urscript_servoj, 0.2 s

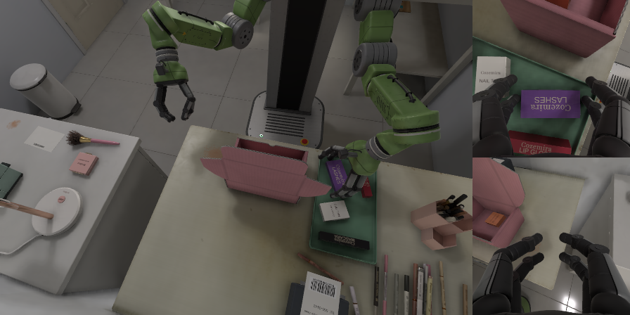R joints 34 -24 60 93 74 -114 89, 527 -320 154, 72 23 -66, 31 -95 0, 26, tips 18 -21 147, 18 21 146, -18 21 146, -18 -21 146. L joints 8 4 44 63 75 -132 68, 573 156 26, 14 -42 -90, -95 -32 0, 109, tips 18 62 147, 18 -62 147, -18 -63 147, -18 62 147. Torso joints 589. Base. Camera 888 -16 691, -43 -17 -89, -22 97 -8
servoj([0.5948, -0.4187, 1.0513, 1.6167, 1.2868, -1.9819, 1.5587]) # right
rq_move(203) # right
set_thumb([0.018, -0.021, 0.147]) # right
set_index([0.018, 0.021, 0.146]) # right
set_middle([-0.018, 0.021, 0.146]) # right
set_ring([-0.018, -0.021, 0.146]) # right
servoj([0.1365, 0.0782, 0.7707, 1.1033, 1.3102, -2.3099, 1.1891]) # left
rq_move(35) # left
set_thumb([0.018, 0.062, 0.147]) # left
set_index([0.018, -0.062, 0.147]) # left
set_middle([-0.018, -0.063, 0.147]) # left
set_ring([-0.018, 0.062, 0.147]) # left
set_torso([0.589])
set_base([0.000, 0.000, 0.0000])

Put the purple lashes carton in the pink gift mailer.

servoj([0.5939, -0.4172, 1.0507, 1.6151, 1.2859, -1.9814, 1.5588]) # right
rq_move(202) # right
set_thumb([0.018, -0.021, 0.146]) # right
servoj([0.1344, 0.0803, 0.7631, 1.1041, 1.3012, -2.2997, 1.1819]) # left
rq_move(34) # left
set_index([0.018, -0.063, 0.147]) # left
set_ring([-0.018, 0.061, 0.147]) # left
set_base([0.000, 0.000, 0.0003])
